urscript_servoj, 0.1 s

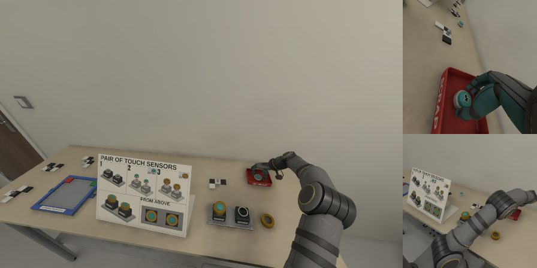R joints 33 51 20 68 25 55 -89, 589 -90 29, 0 0 -100, 58 81 0, 45, tips 13 10 105, 19 67 106, 3 67 106. Torso joints 518. Base. Camera 28 170 660, 83 11 -55, 13 -99 0
servoj([0.5745, 0.8976, 0.3468, 1.1885, 0.4408, 0.9603, -1.5580])
rq_move(114)
set_thumb([0.013, 0.010, 0.105])
set_index([0.019, 0.067, 0.106])
set_middle([0.003, 0.067, 0.106])
set_torso([0.518])
set_base([0.000, 0.000, 0.0000])

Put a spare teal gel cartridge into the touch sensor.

servoj([0.5721, 0.8626, 0.3465, 1.1752, 0.4362, 1.0011, -1.5312])
rq_move(83)
set_thumb([0.013, 0.006, 0.105])
set_index([0.019, 0.073, 0.106])
set_middle([0.003, 0.073, 0.106])
